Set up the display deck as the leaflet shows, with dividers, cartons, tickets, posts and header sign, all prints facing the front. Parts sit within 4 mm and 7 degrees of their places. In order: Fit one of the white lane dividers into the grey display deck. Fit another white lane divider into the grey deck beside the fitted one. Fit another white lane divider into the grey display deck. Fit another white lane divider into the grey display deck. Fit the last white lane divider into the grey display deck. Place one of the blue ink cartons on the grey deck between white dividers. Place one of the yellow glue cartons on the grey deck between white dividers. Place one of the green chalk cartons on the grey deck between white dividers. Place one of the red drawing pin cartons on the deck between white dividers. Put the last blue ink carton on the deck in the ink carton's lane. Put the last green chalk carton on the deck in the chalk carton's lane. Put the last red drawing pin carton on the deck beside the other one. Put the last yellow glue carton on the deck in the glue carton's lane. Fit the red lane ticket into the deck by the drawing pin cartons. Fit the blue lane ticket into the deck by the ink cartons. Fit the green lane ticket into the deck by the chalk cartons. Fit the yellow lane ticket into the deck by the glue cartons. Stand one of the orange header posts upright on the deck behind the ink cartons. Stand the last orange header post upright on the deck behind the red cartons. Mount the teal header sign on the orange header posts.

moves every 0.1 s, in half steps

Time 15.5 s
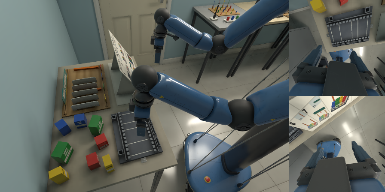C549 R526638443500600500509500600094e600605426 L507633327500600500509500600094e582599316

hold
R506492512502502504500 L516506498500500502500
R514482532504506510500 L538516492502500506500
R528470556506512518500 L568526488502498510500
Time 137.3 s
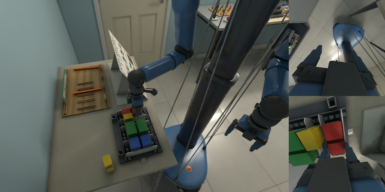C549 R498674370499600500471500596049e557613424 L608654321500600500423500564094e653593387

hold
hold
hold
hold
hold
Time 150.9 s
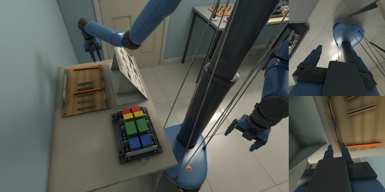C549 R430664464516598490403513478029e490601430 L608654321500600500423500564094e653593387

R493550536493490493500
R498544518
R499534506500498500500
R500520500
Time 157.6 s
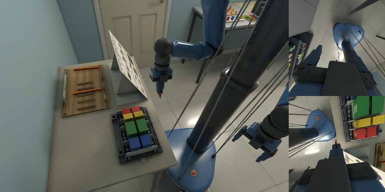C549 R527647381503598482404497471003e593609428 L612654312499600500438499579094e668593368

hold
hold
hold
hold
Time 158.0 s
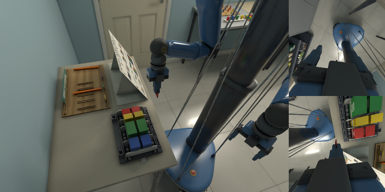C549 R524648382504598482404498471003e592609428 L610654313500600500438500579094e668594369

hold
hold
hold
hold
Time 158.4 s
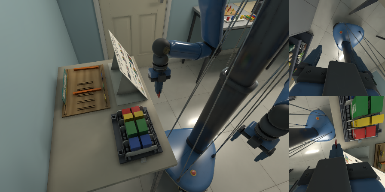C549 R525647382503598482404498471003e592609428 L611654312500600500438500579094e668593368

R483520492
R470542479501500499500
R458564471
R453582471501500499500
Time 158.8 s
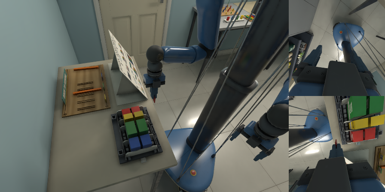C549 R519656378505598483404499471003e586612425 L611654313500600500438500579094e668593369

R460584478501500499500
R474576489
R487558496
R497540500
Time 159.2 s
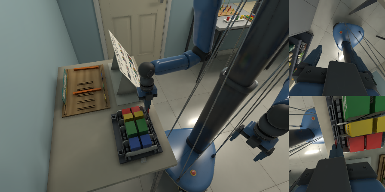C549 R512673375506598483404501471003e580614422 L610654313500600500438500579094e668593369

R503520500
R503506500
hold
hold
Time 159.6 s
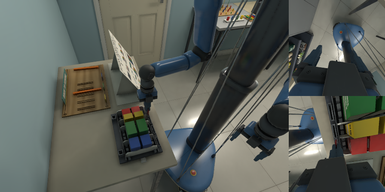C549 R513676375505598483404500471003e580614422 L611654313500600500438500579094e668593369

hold
R500506503
R500512503
R501514501
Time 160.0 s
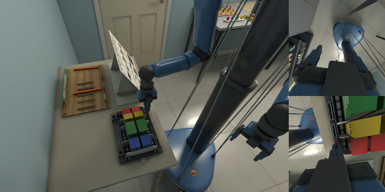C549 R513677375505598483404500471003e580614422 L611654313500600500438500579094e668593369

R500516500
R500516500
R499514499
R499506499
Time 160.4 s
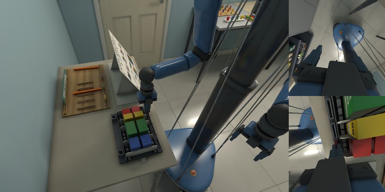C549 R513680375505598483404500471003e580614422 L611654313500600500438500579094e668593369

hold
hold
R501502499500500500517
hold
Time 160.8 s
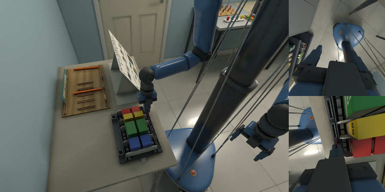C549 R513680375505598483404500471003e580614422 L611654313500600500438500579094e668593369

hold
hold
R499502499
hold
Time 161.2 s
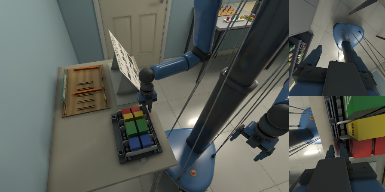C549 R513681375505598483404500471020e580614422 L611654313500600500438500579094e668594369

R500492500
R500482500
R500468500
R500456500
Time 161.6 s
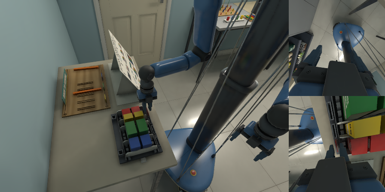C549 R513676375505598483404500471020e580614422 L611654313500600500438500579094e668593368

R493450499500500500507
R486448497500500503500
R472442492497500506500
R455432490495500509500
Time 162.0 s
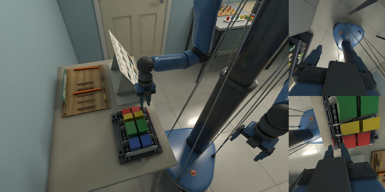C549 R508663374502598482404496471027e578615421 L611654313500600500438500579094e668593368

R436424491495502511500
R419420492495502514500
R408424495493502516500
R401430502495502517500
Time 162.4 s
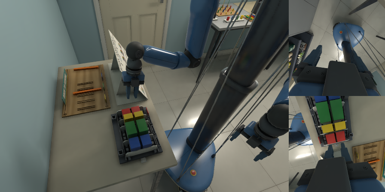C549 R489646372490597477405484473027e567617414 L611654313500600500438500579094e668593369

R398438513499504516500
R397446526502504513500
R398460543503504508500
R401476560504506507500
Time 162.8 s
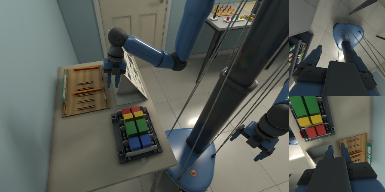C549 R466635380482596478406477476027e548618407 L611654313500600500438500579094e668593369

R410492574507506501500
R421508585508504497500
R433522593507502493500
R444536596508500489500
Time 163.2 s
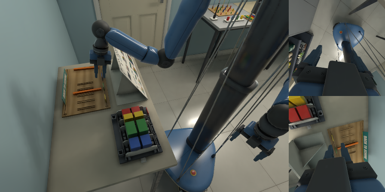C549 R449638399485598484405482477027e532615409 L611654313500600500438500579094e668593369

R454546597508500486500
R461554598505500483500
R468558597504500482500
R472562593502498480500
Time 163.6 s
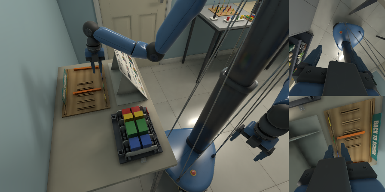C549 R441650420499599487403496476027e520610415 L611654313500600500438500579094e668593369

R478564590502496480500
R481566587502498480500
R485564577501498482500
R490558565501498484500
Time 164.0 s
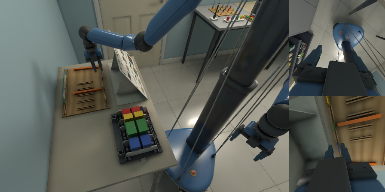C549 R436663439514598487404511473027e506602423 L611654313500600500438500579094e668593369

R494550550501498487500
R496540533501498493500
R498534517501498496500
R500530506
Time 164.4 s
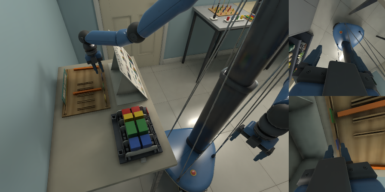C549 R435672445521597487405517472027e497593429 L611654313500600500438500579094e668593369

R500520500501500501500
R501510499
hold
R500500500
hold
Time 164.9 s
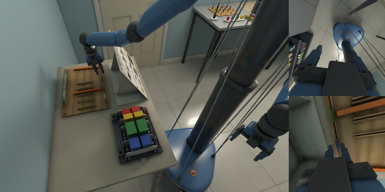C549 R436675445520597488405516472027e496593429 L611654313500600500438500579094e668593368

hold
R500514500
R501526501
R501526501
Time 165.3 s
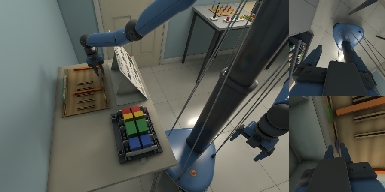C549 R436678445520597488405516472027e495591429 L611654313500600500438500579094e668593369

R500522500500502500473
R500512500
R500504500
hold
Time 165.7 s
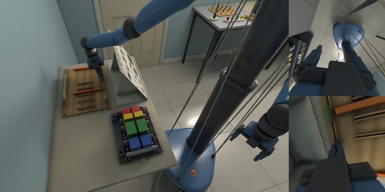C549 R436681445520597488405516473004e492588430 L611654313500600500438500579094e668593369

hold
hold
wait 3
R500482500
R500462497499500501500
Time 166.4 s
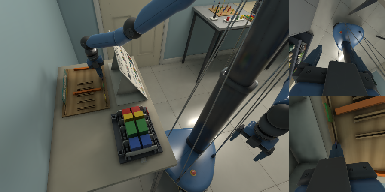C549 R436679445520597488405516473003e494590430 L611654313500600500438500579094e668593369

R503450486500500503500
R505442472500502506500
R510438455502504510500
R513436440502506513500
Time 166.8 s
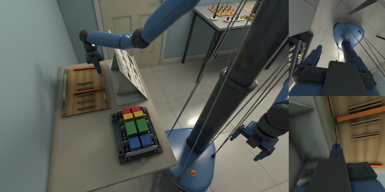C549 R437667439514598488404511475003e505600424 L611654313500600500438500579094e668594368

R517434425500508514500
R521432412500508517500
R528434405499506518500
R532438400499506518500
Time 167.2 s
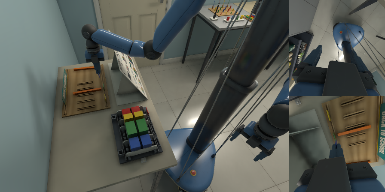C549 R441652421500599489402498480003e518610416 L611654313500600500438500579094e668594368

R539442399498506517500
R545446399495504517500
R553454399496502516500
R562460398496502513500
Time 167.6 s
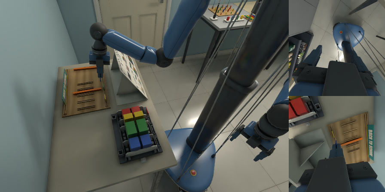C549 R451640399487598487403485483003e532615409 L611654313500600500438500579094e668594368

R570470401495500509500
R579478404493498507500
R586488408494496503500
R592496410494494500500
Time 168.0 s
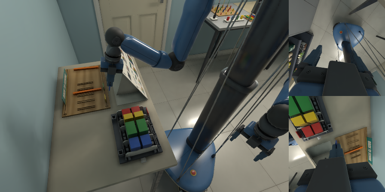C549 R468635378481597484404478483003e546617407 L611654313500600500438500579094e668594368

R593506415496494496500
R596514417497494494500
R597522419497494492500
R596528420498494490500
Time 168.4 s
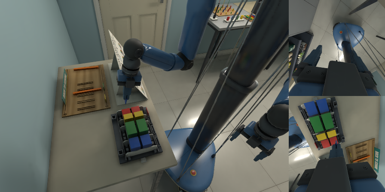C549 R489638360485597482404481479003e557618410 L611654313500600500438500579094e668594368

R595534422498492487500
R595542425500492486500
R592552427501494484500
R588562432501494484500
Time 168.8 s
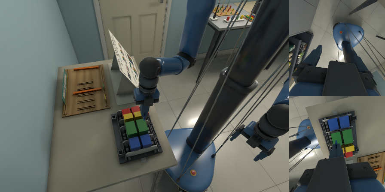C549 R510647344495598482404490474003e559618413 L611654313500600500438500579094e668593368

R578574439500496486500
R565582449501496487500
R546586464501496490500
R526582478
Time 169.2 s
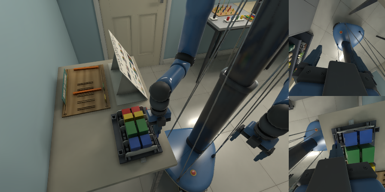C549 R524664333504599484404499471003e558618413 L611654313500600500438500579094e668593368

R513566490
R504546499499500499500
R500526500
hold
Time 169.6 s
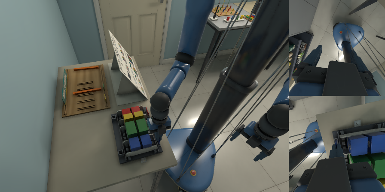C549 R526675331505598483404500471003e558618413 L611654313500600500438500579094e668593369

hold
R500500500
hold
hold
hold
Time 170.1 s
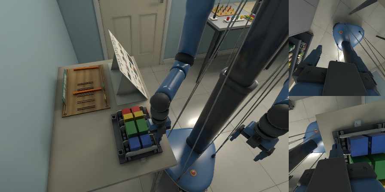C549 R526676331505598483404500471003e558618413 L611654313500600500438500579094e668593369

R503506500
R504512501
R501516501
R500516500
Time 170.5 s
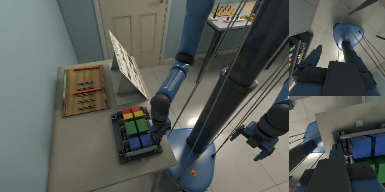C549 R526679332505598483404500471003e558618413 L611654313500600500438500579094e668593369

R500516500
R500512500
R500506500
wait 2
R500502500500500500517
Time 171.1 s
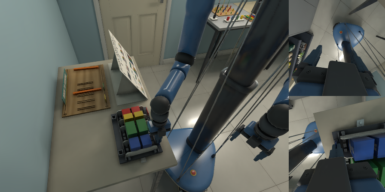C549 R526680332505598483404500471003e558618413 L611654313500600500438500579094e668593369

hold
hold
hold
hold
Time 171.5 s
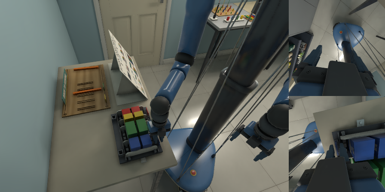C549 R526681332505598483404500471020e558618413 L611654313500600500438500579094e668594369

hold
R500494500
R500486500
R500480500
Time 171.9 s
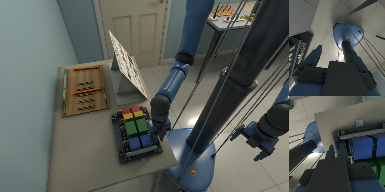C549 R526679332505598483404500471020e558618413 L611654313500600500438500579094e668593369

R500478500
R500478500
R500478503
R500480506501502499500
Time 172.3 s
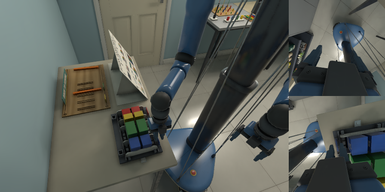C549 R526674332505598483404500471020e558618414 L611654313500600500438500579094e668593369

R503482511501506499500
R505482518501508499500
R506478528501512499500
R508470544503518497540
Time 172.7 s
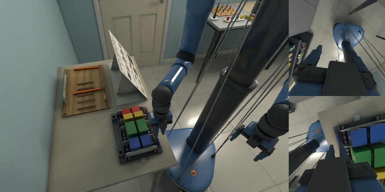C549 R527669337505599484402502479020e560618417 L611654313500600500438500579094e668593369

R513464565506526497540
R517460583507536496540
R519460599508544494540
R521464609508552494540
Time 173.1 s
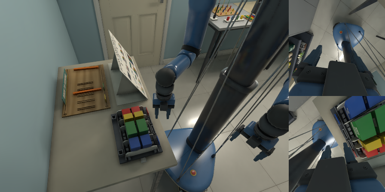C549 R531660357504599487401506509049e568615429 L611654313500600500438500579094e668594369

R524472614508558494540
R526482617510562496537
R528490618510564496500
R529492611511562497500
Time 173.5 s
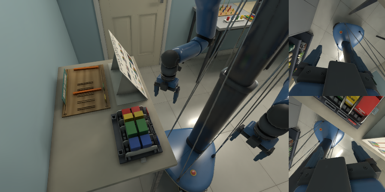C549 R537657383503600492416507554094e587606444 L611654313500600500438500579094e668594369

R529490600513556501500
R526488583511546503500
R520488560509532503500
R511492535507518501500
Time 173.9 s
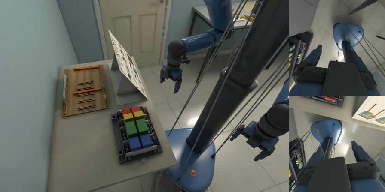C549 R542654399501600499437501578094e607594444 L611654313500600500438500579094e668594368

R503498514504506501500
hold
hold
hold
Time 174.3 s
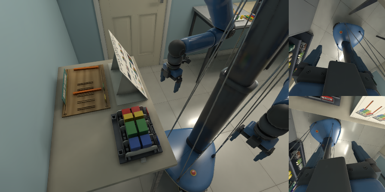C549 R542654400500600500438500578094e609593444 L611654313500600500438500579094e668593368

B500497497
B501489488
B503477476
B505465465
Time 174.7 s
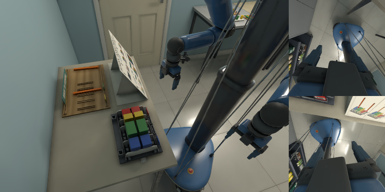C549 R539653407499600501442499581094e607593448 L604654316499600501442499582094e664593370

B506457456
B505452451
B505450450
B505453452
